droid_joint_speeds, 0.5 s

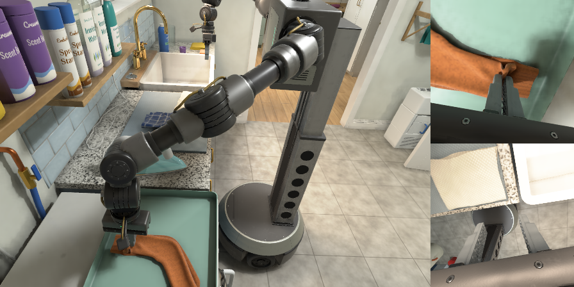R joints 118 58 -122 129 -66 10 -24, 407 -333 227, 0 17 -99, 5 -98 -17, 50. L joints 72 49 -103 29 -61 18 -12, 533 657 18, 8 -1 -100, 100 3 8, 4. Torso joints 849. Base. Camera 300 1041 681, 2 -80 -61, -100 -6 5

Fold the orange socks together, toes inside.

[-0.01, 0.00, 0.00, -0.01, 0.00, 0.00, -0.01, 0.54, -0.01, -0.10, -0.10, -0.18, 0.03, 0.13, -0.01, 0.95, 0.001, 0.000, 0.000, 0.000]
